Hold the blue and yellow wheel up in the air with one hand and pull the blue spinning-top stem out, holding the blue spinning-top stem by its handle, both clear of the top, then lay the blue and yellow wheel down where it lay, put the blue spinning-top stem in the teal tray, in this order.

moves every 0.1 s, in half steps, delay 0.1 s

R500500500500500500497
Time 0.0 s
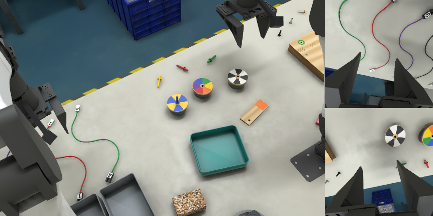C557 R550652398501600498412499452075 L421655327501600499412501452075

R496496495502494503500 L509500505504504499500
R489490486503486508495 L525498513509512498500
R483482475505478513500 L543498519516522498500
R475472469509470521496 L559492527523530497500
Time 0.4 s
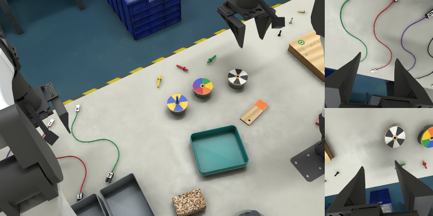C557 R549652397499600498415498448067 L423655328502600502411503455075

R472466464511466524500 L566488532526534497500
R472464464513464523495 L568488535529534498500
R472466464512462521500 L570490534528536496500
R472468464510462523495 L569492533526536497500
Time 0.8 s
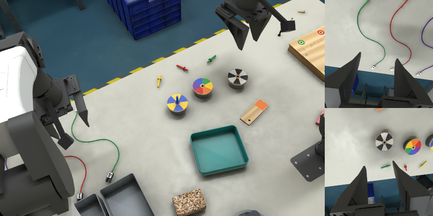C557 R544646390485599502428491431058 L435655334506599516404510475075

R473470463510462523500 L569492533526536497500
R473468463511464524495 L570492531528534496500
R470468462511464524500 L573492532528536496500
R470468462511464524495 L573492532528536496500
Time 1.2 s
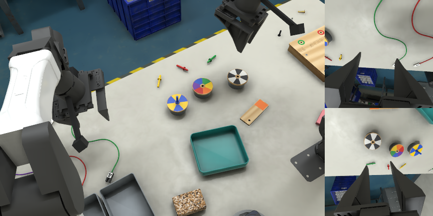C557 R539641384472596503447487416048 L447654340512595529401513498075

R472468461513462523500 L570496531528536496500
R472468461513462523496 L569498530525534496500
R472466461510462523500 L571500528525536496500
R472468461510462523495 L572502530528536496500
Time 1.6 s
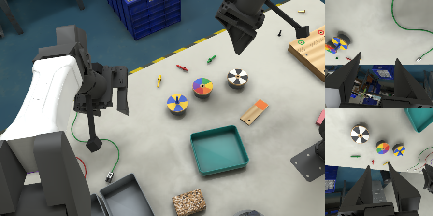C557 R534636377458591501469487406039 L459654347522589540403514522075

R474468460510464523500 L571510528525536496500
R475470459510464523495 L571520528522536496500
R475468459511462524500 L572522530522536496500
R475468461511462524495 L572528530522536496500
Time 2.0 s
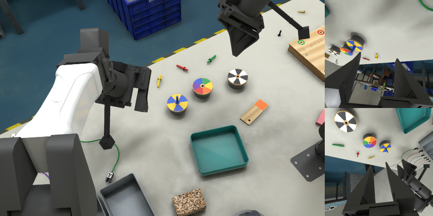C557 R530630370447585495493490401029 L472657353533582547411511544075

R474466460511462524500 L572534527522536496500
R472464461511464524500 L573538524520536497500
R474466464512466521500 L564536521518532496500
R479470470509472518500 L552530515515526496500
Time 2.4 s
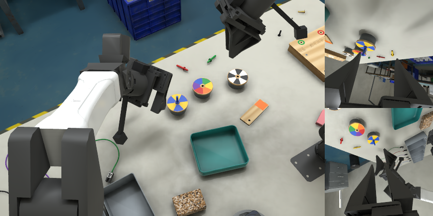C557 R525624364437577487516497401024 L485660359545573551423503563075

R487478480507482512500 L536522507509518498500
R491484489505490509497
hold
R496488495
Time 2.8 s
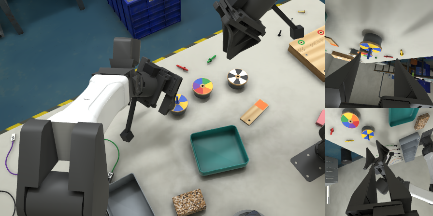C557 R523622361435574483525500403021 L490662361550570551428500570075

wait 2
L516522498501502502500
L527534499504500502500
L539544498508498504500
L542546502511498504500
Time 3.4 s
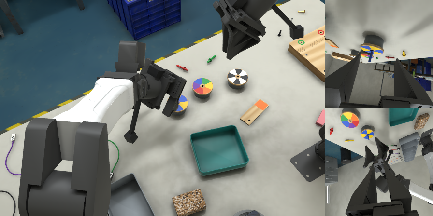C557 R523622361435574483525500403021 L493665361549569553428498570075

L540538512510500503500
L532528521507500499500
L522524518
L515522513
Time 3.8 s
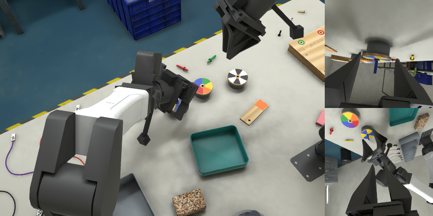C557 R523622361435574483525500403021 L499670364549565558428492569075

hold
L507504509
L506498511503498500500
hold
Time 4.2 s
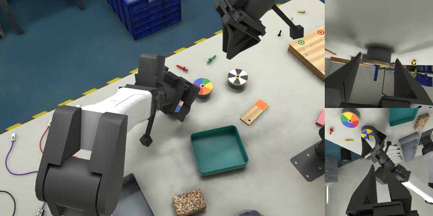C557 R523622361435574483525500403021 L500672364549566557429493570075

hold
L505498509503500500479
hold
hold
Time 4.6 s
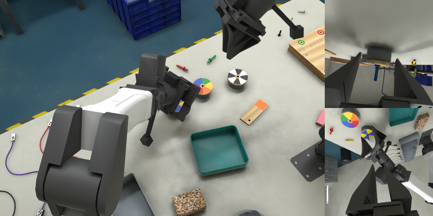C557 R523622361435574483525500403021 L500672364548566557428492569063

hold
hold
hold
L505500509503500500490
hold
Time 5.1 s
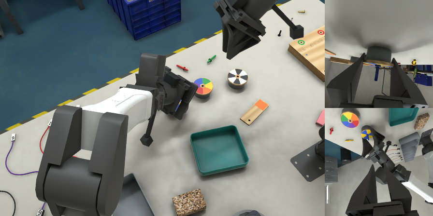C557 R523622361435574483525500403021 L500672364548566557428492569059

R496490495 L503494508
R485490494499496506500 L502472503
R473490491498494507500 L503446498502500499500
R459488484496492511500 L500426487507502492500
R453486479495488514500 L497416480514506482500
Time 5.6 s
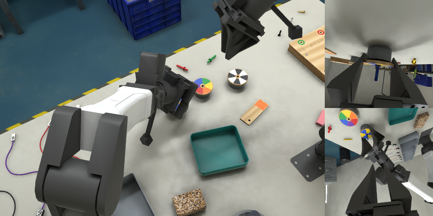C557 R522621360434573482527500404021 L500670363548567556428493569058

R450484475494486515500 L496416472520512474500
R450484475493486513500 L488426466521512468500
R449484474493488513500 L487436464520514467500
R451484473494488512500 L488440461518514468500
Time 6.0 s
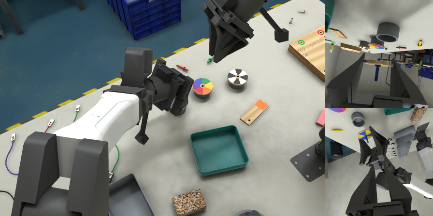C557 R514619356430567474534499406021 L499656359560553560432495573058

R451482473495488514500 L490440462519514470500
R451480473494486515500 L490436462521514468500
R451482473493486513500 L490434462521516468500
R451482473493486513500 L489434460521516468500
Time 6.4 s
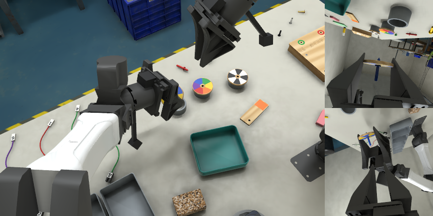C557 R507617352428562468540500408021 L497647354572536559437499578058

R451482473493486513500 L489436460521516468500
R452482471493488513500 L490440462521514468500
R457484475496490511500 L491448466517512474500
R468488479496490508500 L493460472514510482500
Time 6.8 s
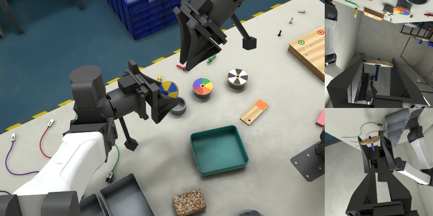C557 R498615346426554459548499412021 L495635347583510555445500584058

R480490488 L495476481
L499488488503504495500
hold
R492496496
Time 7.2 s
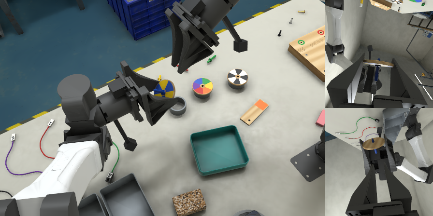C557 R494613344426552456551500414021 L494630344586501551449501586058

R491498495
R483512495498500501500
R474526493497502500500
R463540486494502499500
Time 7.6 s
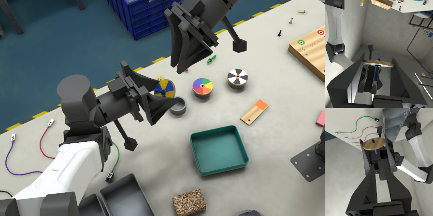C557 R494613344426551456551500414021 L494630344586500551449500586058

R455546482494502499500
R455546482496502501500
R459544484
R468540485497500500500
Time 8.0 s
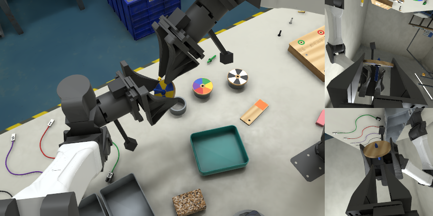C557 R486619341425549456551499414021 L494630344586500551449500586058

R475536487
R481532489
R487528493
R492522496
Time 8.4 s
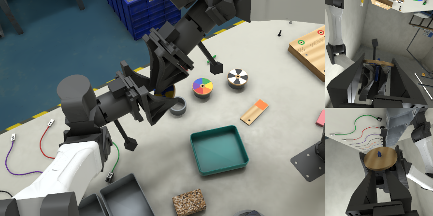C557 R482623339424547455551499414021 L494630344586500551449500586058

hold
R496514498
hold
R498514497500502497494
R502504493499502498500
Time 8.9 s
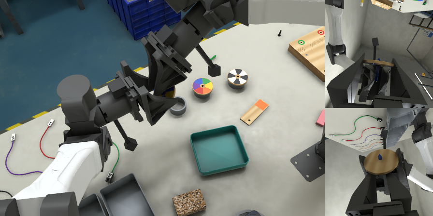C557 R481625338424547455551499414021 L494630344586500551449500586058

R508496491501502502500
R508490494
R506488495502502503485
hold
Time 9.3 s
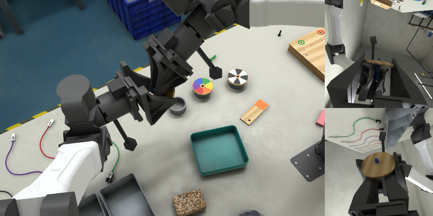C557 R482625337425548455551498414015 L494630344586500552448500586058

R502490496
hold
R502484496501500504500 L502502493
R493454495504498515500 L504516489488500497500
R485416491508498527500 L505534486473496495500
R480380488512498541500 L505552481458492495500
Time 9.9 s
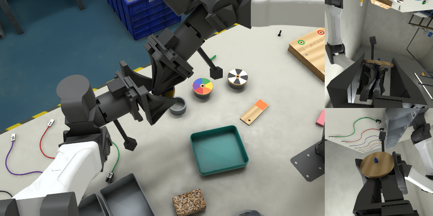C557 R482625337424548455550499414005 L495630344586500551449501586058

R476342486518500555500 L507574474447490494500
R475304481522498570500 L508598465434488493500
R476270479524498583500 L512624457421488493500
R477248474526496591500 L512646450411488494500
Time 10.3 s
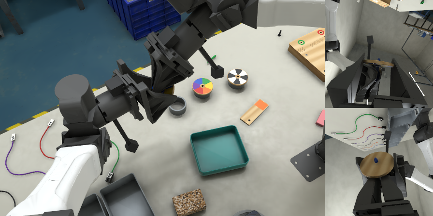C557 R481622337422548460547504412005 L494628343583500556444506583058

R478234472525492597500 L512662445405490496500
R480244465518478590500 L511664446412504498500
R482256458510462581500 L511662446423518502500
R486260453502450574500 L509646450437528504500
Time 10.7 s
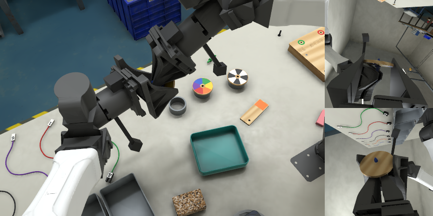C557 R481616337417546468541511410005 L495624343579500561439513578058

R484266454500444571500 L504640459442526504500
R486288453495442568500 L500646464442526504500
R488306449492444565500 L498656466440522504500
R486302453504460573500 L500668462422506498500
